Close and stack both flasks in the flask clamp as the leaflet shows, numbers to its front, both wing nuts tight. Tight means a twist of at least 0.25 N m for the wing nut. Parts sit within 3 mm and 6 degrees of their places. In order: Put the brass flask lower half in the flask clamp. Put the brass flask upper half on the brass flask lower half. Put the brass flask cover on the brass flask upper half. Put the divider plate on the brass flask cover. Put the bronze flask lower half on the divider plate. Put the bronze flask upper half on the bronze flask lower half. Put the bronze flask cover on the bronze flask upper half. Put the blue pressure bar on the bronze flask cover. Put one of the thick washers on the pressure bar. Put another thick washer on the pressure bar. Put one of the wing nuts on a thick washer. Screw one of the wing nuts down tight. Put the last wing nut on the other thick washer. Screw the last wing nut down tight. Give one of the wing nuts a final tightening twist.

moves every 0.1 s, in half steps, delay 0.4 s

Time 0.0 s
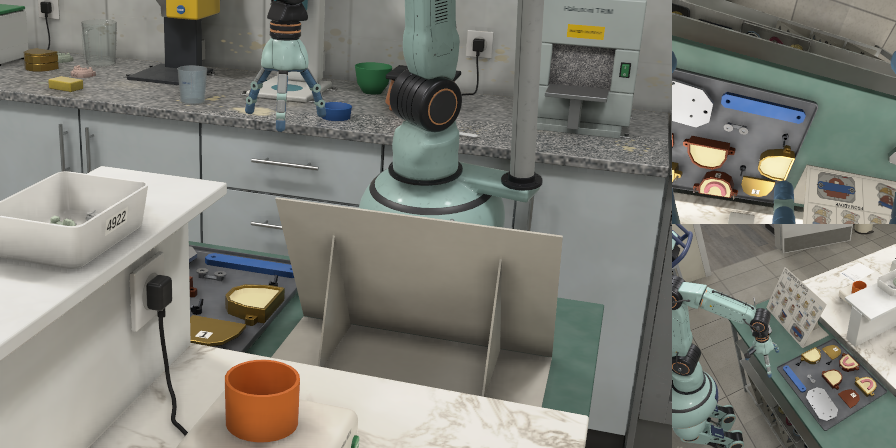C520 R479619720499600501585501447142t500418647i571541647m429541647e549529764

hold
B500499501
B501496502
B503492504
B505487506
B506483508
B507479509
B508476511
B510473513
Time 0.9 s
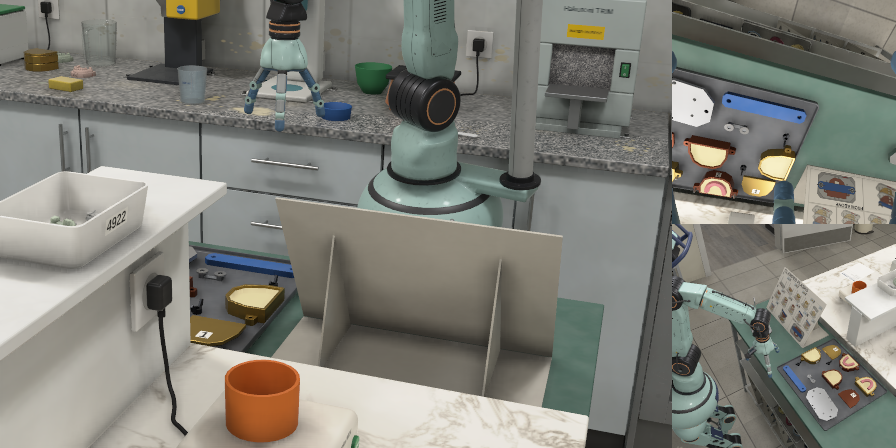C520 R478619720499600501585501448142t500418647i571541647m429541647e546529764

B511471514
B511469515
B512466516
B513464517
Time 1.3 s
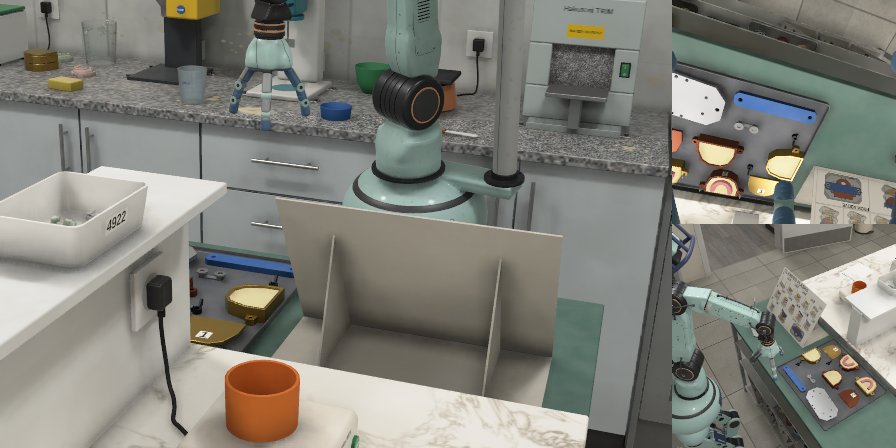C520 R469619720499600501587501450142t500418647i571541647m429541647e535529767

B514463518
B514462518
B514462518
B514463518
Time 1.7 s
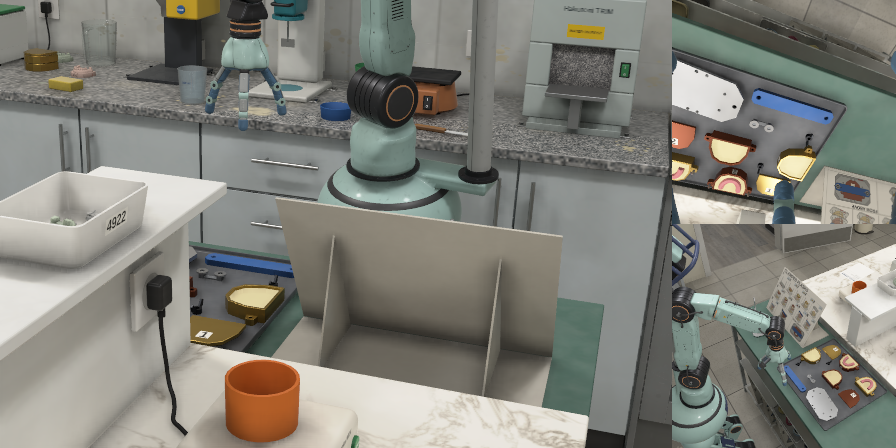C520 R457619719499600501589501454142t500418647i571541647m429541647e520529769

B513463518
B513464517
B512466516
B512467516
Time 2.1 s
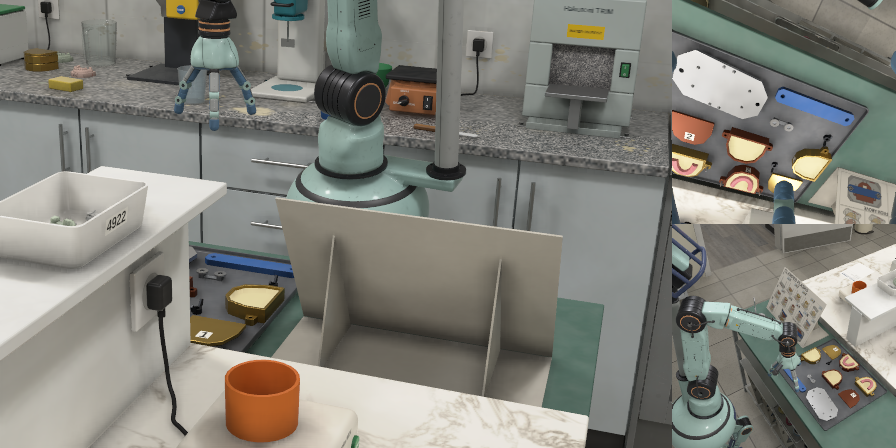C520 R442619717499600501591501459142t500418647i571541647m429541647e503529771

B511470515
B509474513
B508476511
B507479509
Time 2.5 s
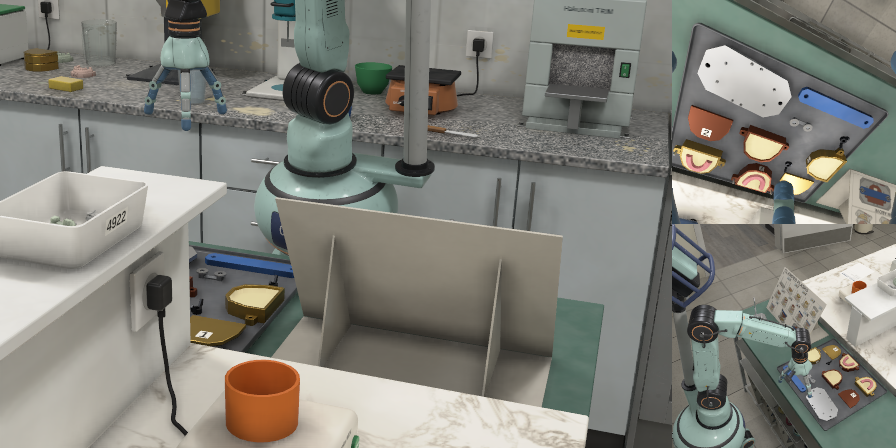C520 R429619715499600501593501464142t500418647i571541647m429541647e487529772

B506483508
B505487507
B504491504
B502495502
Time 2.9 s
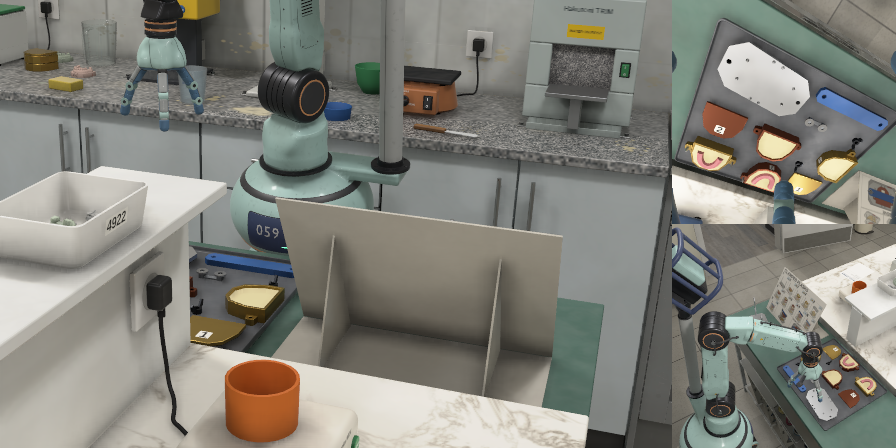C520 R420619713499600500595501467142t500418647i571541647m429541647e478529772

hold
hold
hold
hold
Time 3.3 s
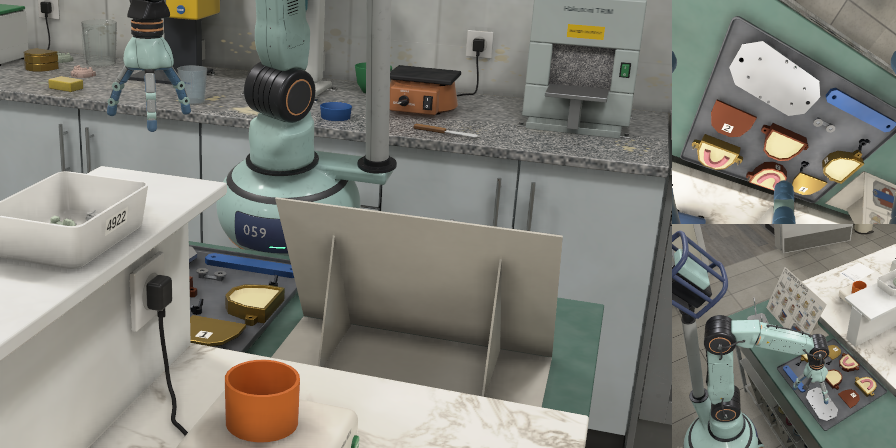C520 R414619712499600500595501469142t500418647i571541647m429541647e471529771

hold
R492512476500528500500t500503501i497498501m503498501
R485524453500556500500t500508503i490494504m510494504
R479534432500578500500t500504501i495497502m505497502
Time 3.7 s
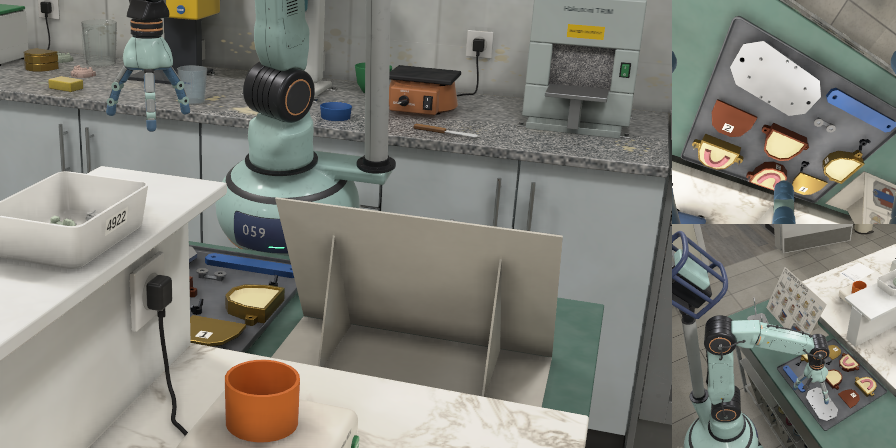C520 R415619712499600500595501469142t500418647i571541647m429541647e472529771

R476538423500590500500t500511503i486492504m514492504
R475540419498596500500t500500498i502501497m498501497
R473540418498598500500t500499498i503502497m497502497
R475540419498598500500t500498497i505503496m495503496
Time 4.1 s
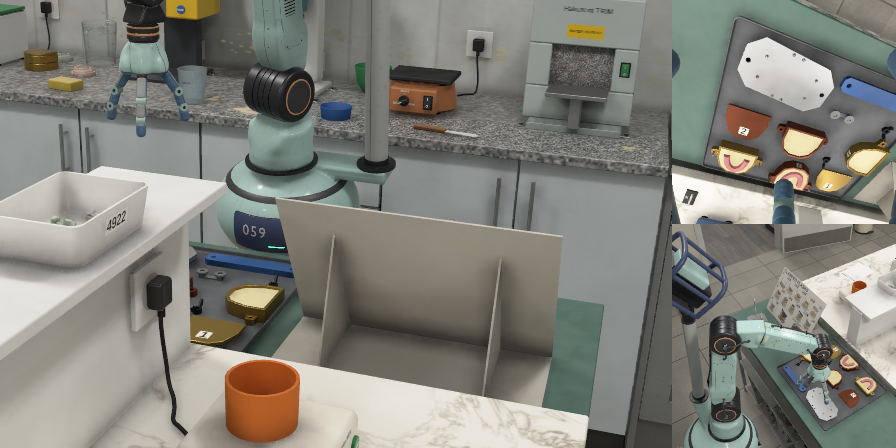C520 R412622705499600501583501444136t500423649i565538649m435538649e465531764

R473542417498598500500t500503500i497498500m503498500
R473540418500598502500t500515502i482490503m518490503
R473542418500598502500t500504500i497498500m503498500
R475542417498598502500t500502500i499500500m501500500
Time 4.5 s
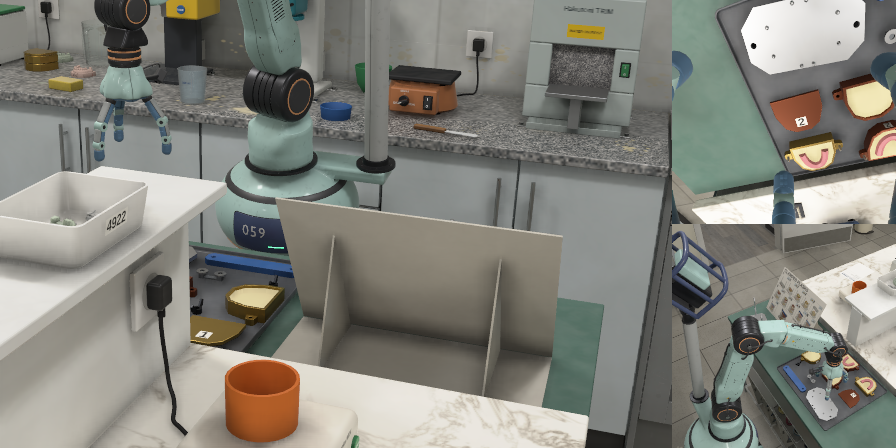C520 R406631687500600501525501403132t500425647i564537648m436537648e454537749

R475542417498600500500t500507500i492496500m508496500
R473540418498600500500t500500499i501501498m499501498
R473540418498598502500t500504500i493496500m507496500
R475542421498596502500t500498498i504502498m496502498
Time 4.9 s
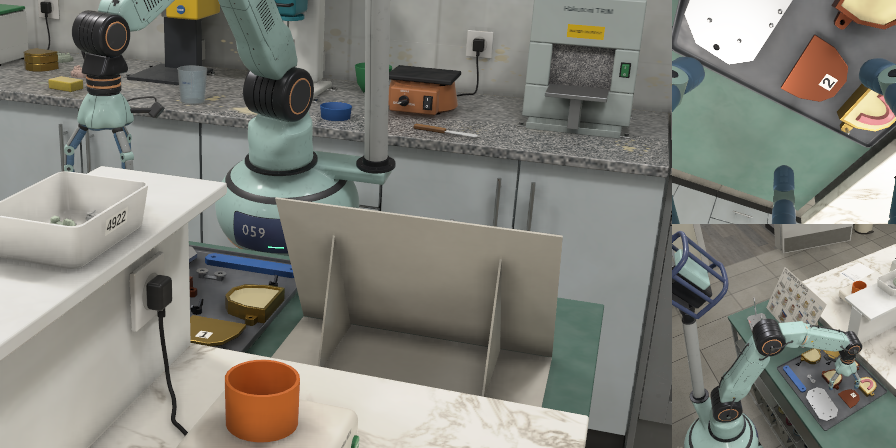C520 R401640670499600501454501411113t500434648i555532649m445532649e446547734

R476544423498598500500t500508500i493496500m507496500
R476548425498598500500t500500499i502501499m498501499
R477550429498598502500t500507500i492495500m508495500
R480554438498598502500t500499499i502501499m498501499
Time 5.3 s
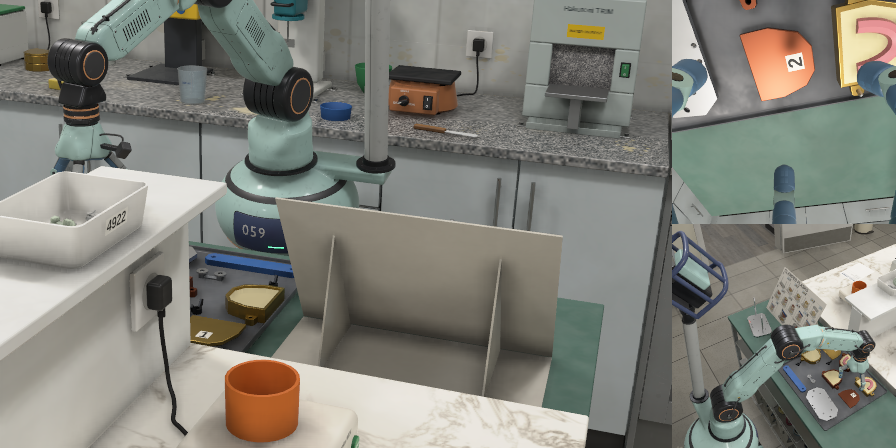C520 R395648652500600501406500466106t500437648i552530648m448530648e439562720

R484556451498594502500t500505500i494497500m506496500
R489552468498576500500t500499500i503502499m497502499
R493544481498556500500
R495524493498532500500
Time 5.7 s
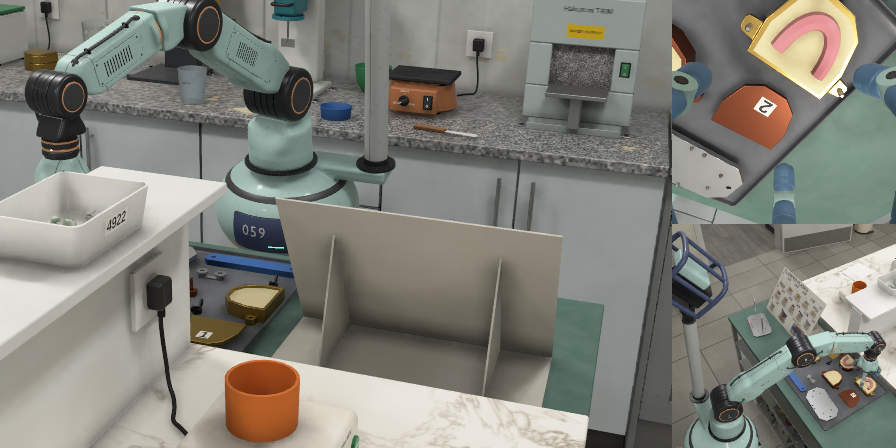C520 R390659636500600500408500539097t500442647i548528647m452528647e433583708

R498508498
hold
R500500500
R500502502
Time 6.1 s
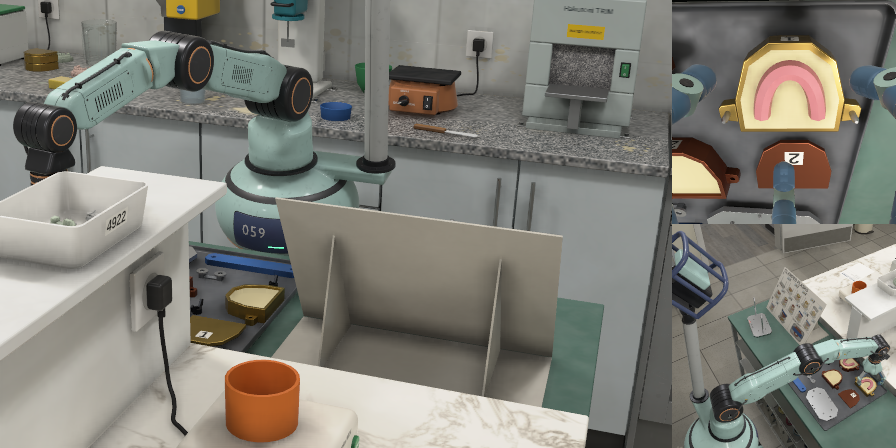C520 R387669630500600500439500579099t500442647i550529647m450529647e431594704

R497510504502500502500
R495522503
R498530502
R500532502
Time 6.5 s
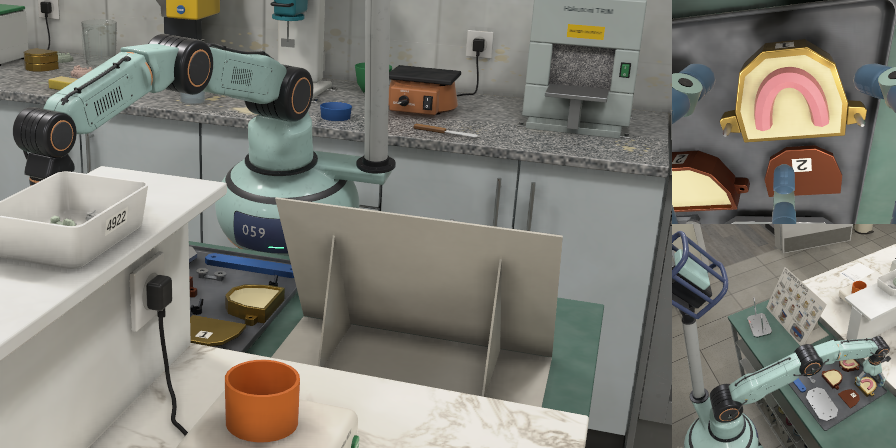C520 R387669630500600499441501580101t500442647i551530646m449529646e431593704

R500530500
R500526500
R500514500
R500506500
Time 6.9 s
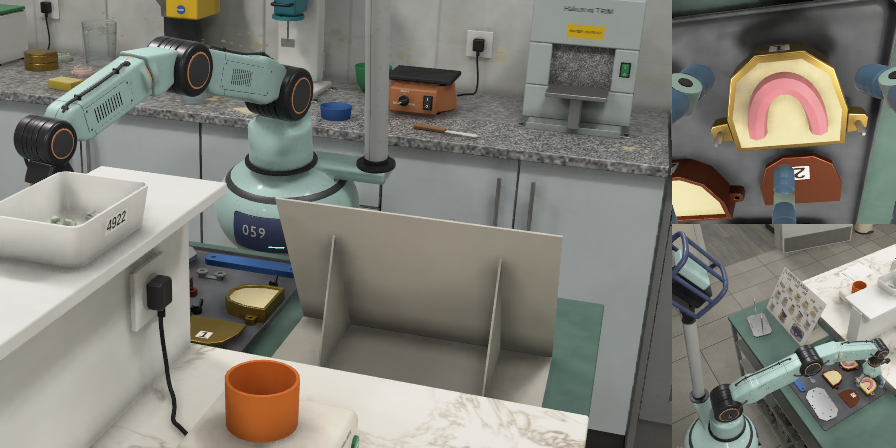C520 R387675631499600500441499580101t500442647i551530646m449529646e431595704

hold
Rt500507500i494497500m506497500
Rt500513500i489493500m511494500
Ri489493500m511493500
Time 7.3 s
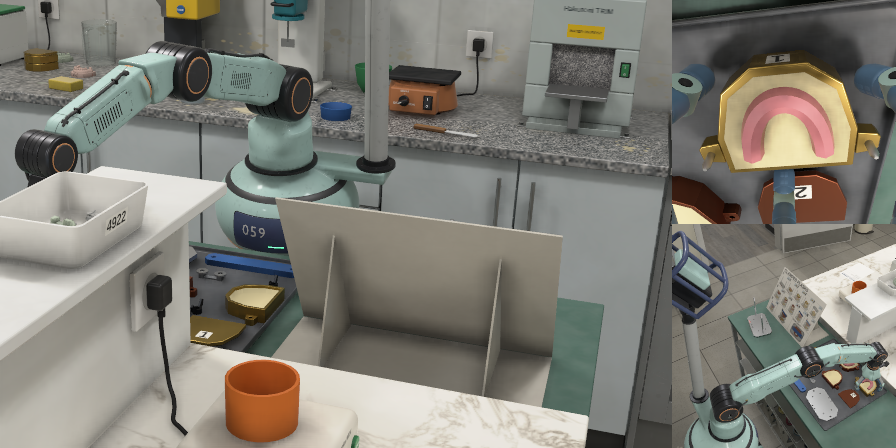C520 R387679631499600500441500580101t500442647i551530646m449529646e430597703

Rt500497500i494496501m506496501
Rt500504499i489494499m511493499
Rt500515497i478487495m523487495
Rt500524496i469483491m531482491
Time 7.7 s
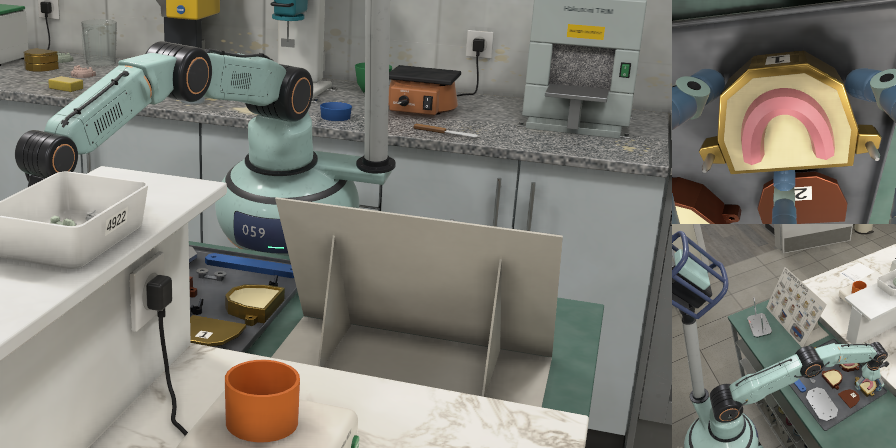C520 R387679630499600500441500580085t500449647i544526646m456526646e430597703

hold
Ri470483491
Ri470482491
hold
R500496498
R500476498
R502450498500496500500
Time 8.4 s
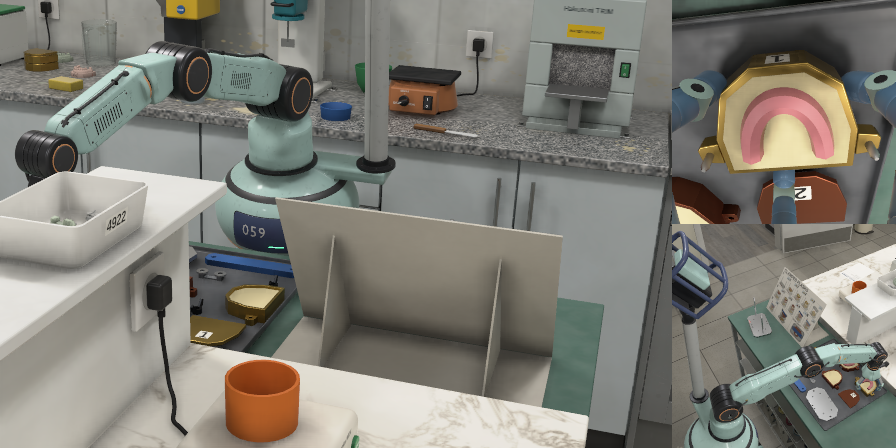C520 R387679631499600500440500580083t500450646i542524646m458524646e430597703

R512420502500482500500
R528402505500466500500
R556412507500452500500
R579434511502442500500
R595450514502440500500
